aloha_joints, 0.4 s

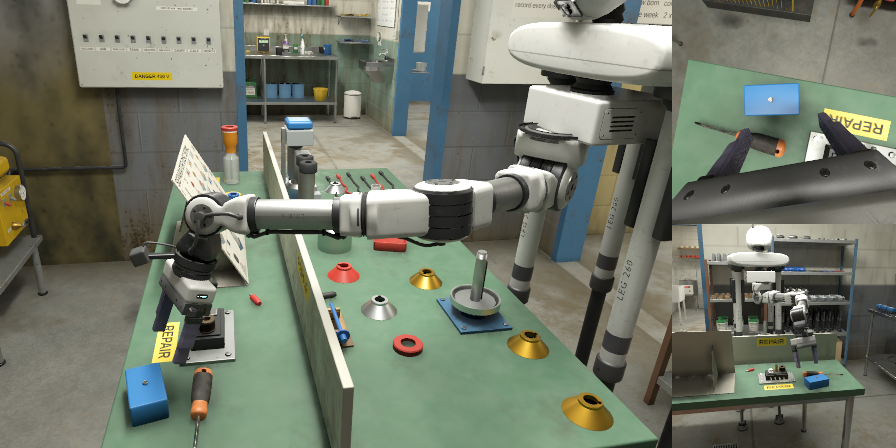R joints -32 95 98 58 96 70 -46, 982 66 95, 35 10 -93, 30 -95 1, 91. Torso joints 680. Base. Camera 952 825 608, -29 -88 -38, -95 30 3
[-0.563, 1.652, 1.713, 1.005, 1.680, 1.215, -0.795, 0.83, 0.680, 0.000, 0.000, 0.000]

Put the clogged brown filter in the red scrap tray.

[-0.403, 1.729, 1.747, 1.094, 1.714, 1.518, -1.638, 0.42, 0.679, 0.000, 0.000, 0.000]
